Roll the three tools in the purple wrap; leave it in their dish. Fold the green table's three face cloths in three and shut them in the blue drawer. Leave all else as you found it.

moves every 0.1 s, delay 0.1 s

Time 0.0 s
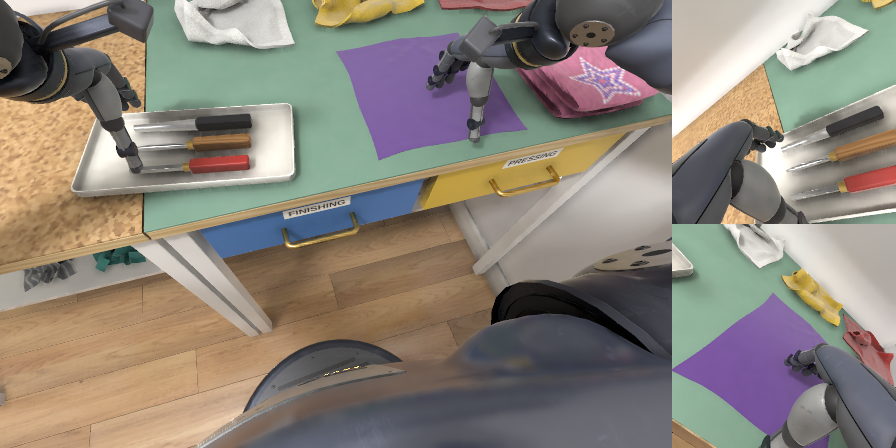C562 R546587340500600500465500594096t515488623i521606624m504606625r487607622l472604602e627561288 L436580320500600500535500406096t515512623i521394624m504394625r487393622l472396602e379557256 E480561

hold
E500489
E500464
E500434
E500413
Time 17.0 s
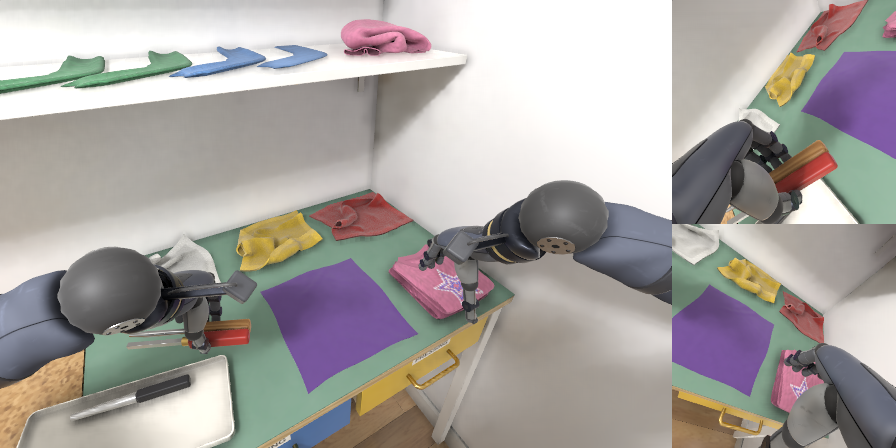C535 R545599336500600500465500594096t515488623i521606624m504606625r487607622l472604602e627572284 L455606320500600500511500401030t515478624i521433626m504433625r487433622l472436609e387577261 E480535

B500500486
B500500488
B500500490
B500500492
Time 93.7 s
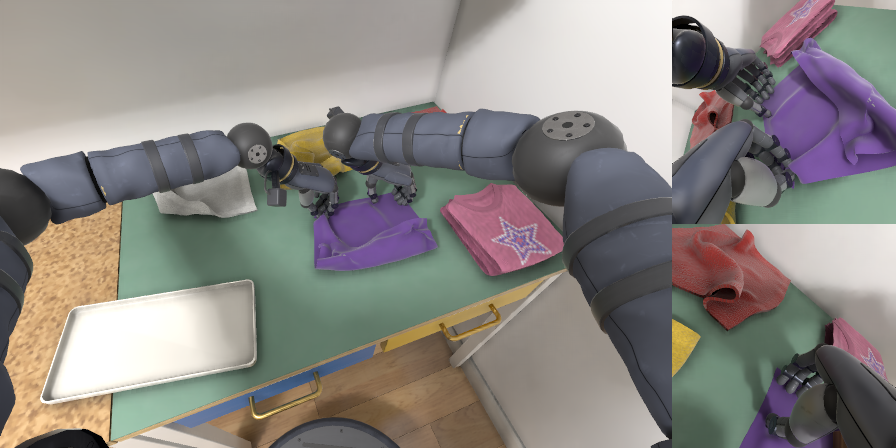C552 R529635367501600500594499533034t515522625i522573626m504570625r487570622l472571609e560559308 L493635354501600501406502467000t516454621i522442625m504448623r487448622l472447609e405574303 E505552

Ri500498500
hold
Rt500501500i500498499
Rt500502500i500498499
Rt500495500i500505499m500506500r500507500l500507500
R500499500t501484500i500515500m500515500r500515500l500514500
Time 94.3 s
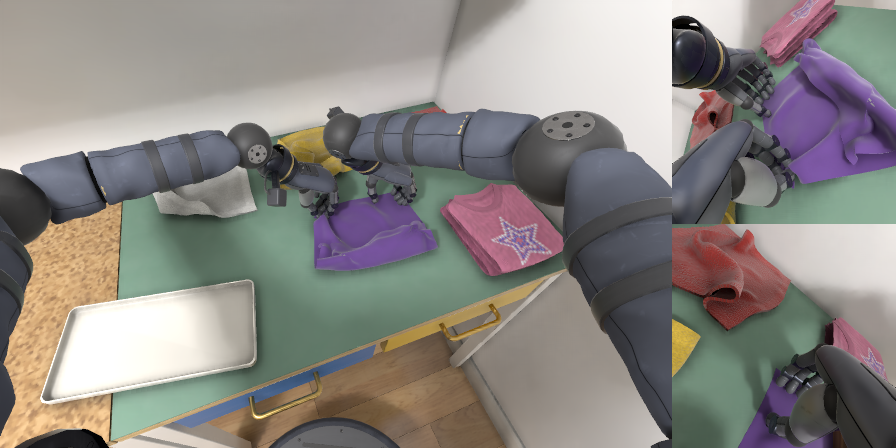C552 R529635367501600500594499533032t515523625i521570625m504570625r487570622l472571609e560559308 L493635354501600501406502467000t516454621i522442625m504448623r487448622l472447609e405574303 E505552

R500497500t501481499i500515500m500514500r500513500l500515500
R499496500t500487499r500509500 L500500500
R499497500t500498500
R498498500
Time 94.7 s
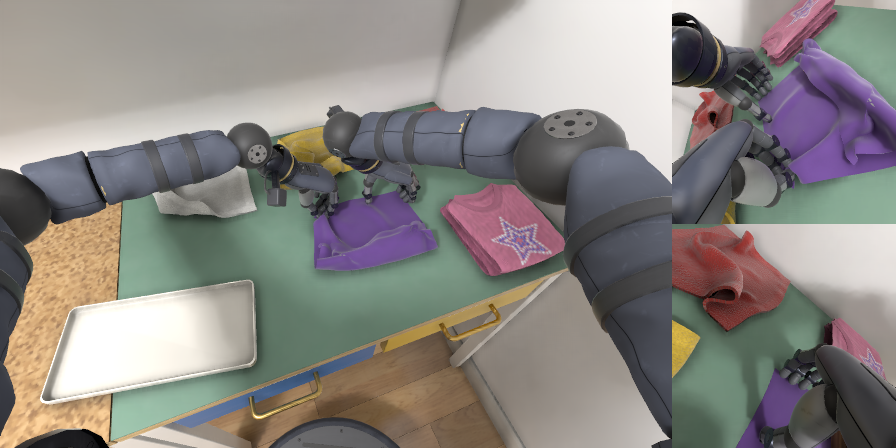C552 R529634367501600500594499533065t515505624i521585625m504585625r487585622l472588609e560558308 L493635354501600501406502467000t516454621i522442625m504448623r487448622l472447609e405574303 E505552

R498498500t500503500
R498498499
R498499499
R498499499
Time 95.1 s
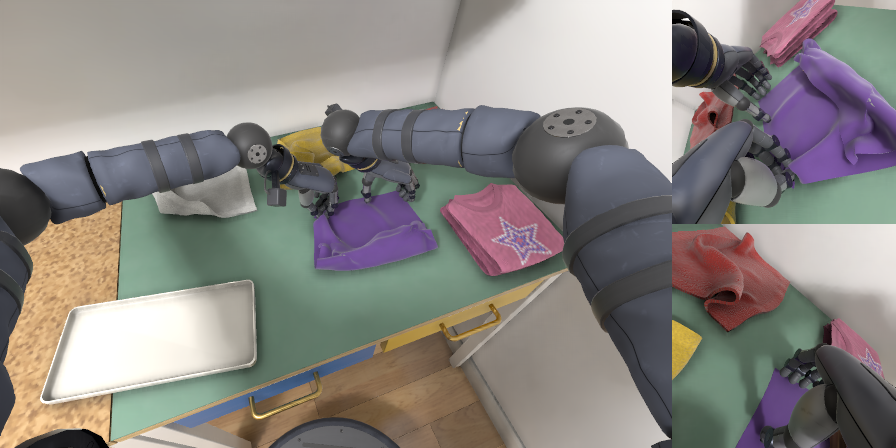C552 R528633367501600500594499533062t515508624i521586625m504585625r487586622l472588609e560558308 L493635354501600501406502467000t516454621i522442625m504448623r487448622l472447609e405574303 E505552

R497499498
R497499498
R497500499
R497500499
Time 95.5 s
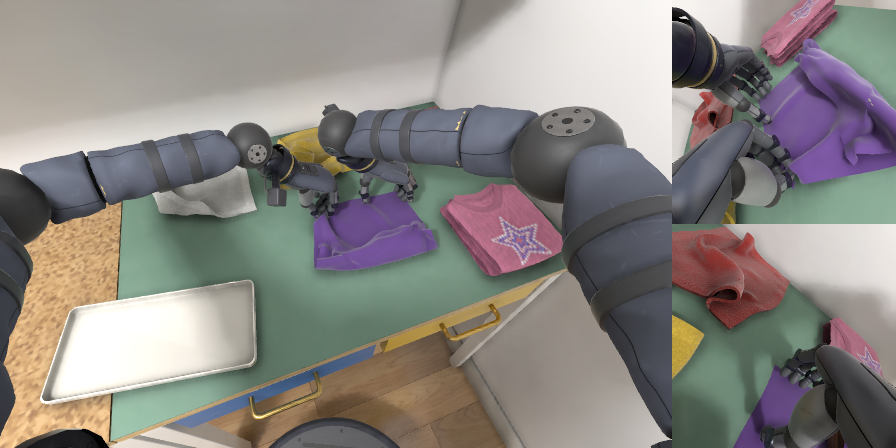C552 R527633366501600500594499533062t515508624i521586625m504585625r487586622l472588609e559557308 L493635354501600501406502467000t516454621i522442625m504448623r487448622l472447609e405574303 E505552

R497501499
R497501499
R498501499e500505500
R499501499
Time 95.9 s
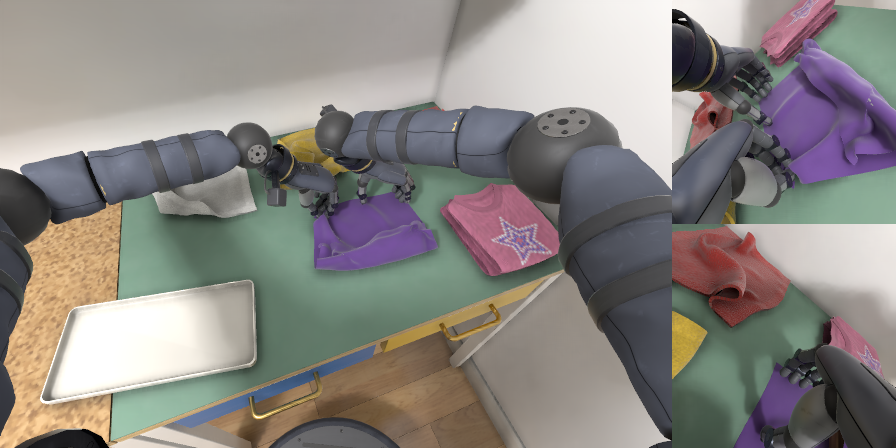C552 R526633366501600500594499533062t515508624i521586625m504585625r487586622l472588609e559558308 L493635354501600501406502467000t516454621i522442625m504448623r487448622l472447609e405574303 E505552

hold
hold
R500501500
R500502500
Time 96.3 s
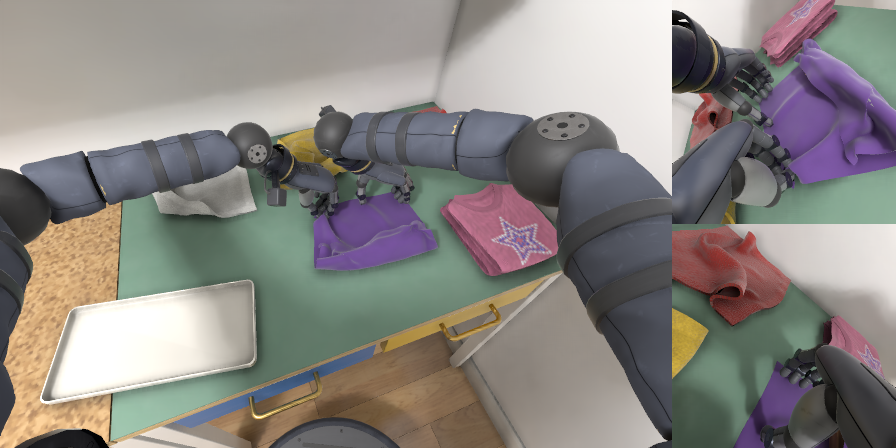C552 R525634366501600500594499533062t515508624i521586625m504585625r487586622l472588609e559559308 L493635354501600501406502467000t516454621i522442625m504448623r487448622l472447609e405574303 E505552

R500503499
R500503499
R500503499
R500503500
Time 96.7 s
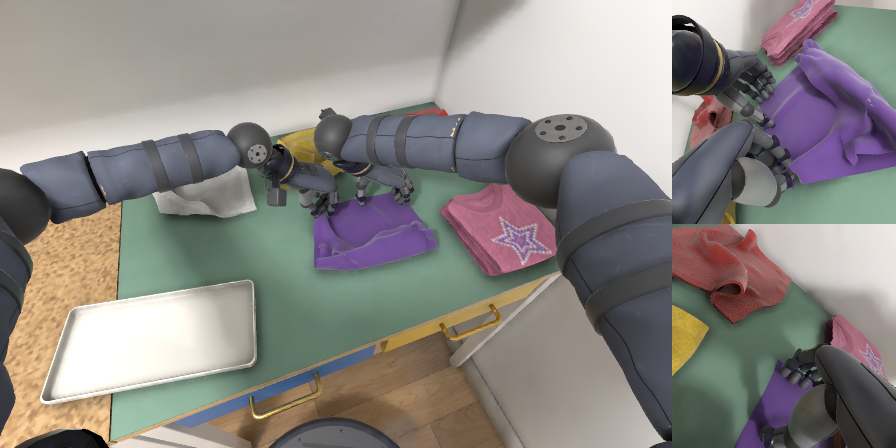C552 R525635365501600500594499533062t515508624i521586625m504585625r487586622l472588609e559560308 L493635354501600501406502467000t516454621i522442625m504448623r487448622l472447609e405574303 E505552

R500503500
hold
R501503499 Lr500501500
Rm500501500
hold
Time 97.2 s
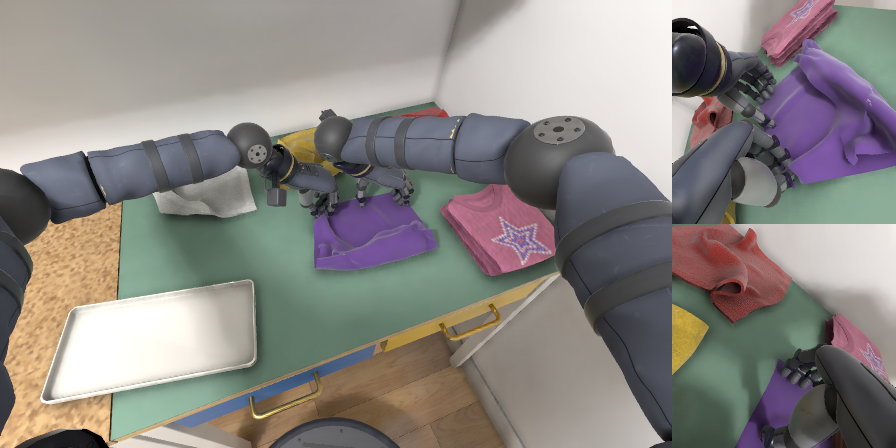C552 R526635365501600501594499533062t516508624i521586625m504585625r487586622l472588609e559560308 L493635354501600501406502467000t516454621i522442625m504448623r487449622l472447609e405574303 E505552

R500503500t499501501
hold
Rt499506500i500495500m500496500r500496500l500495500
Rt500504500i500494500r500495500
Rt500504500i500494500m500495500r500495500l500495500
Rt500505500i500495500m500495500r500495500l500495500
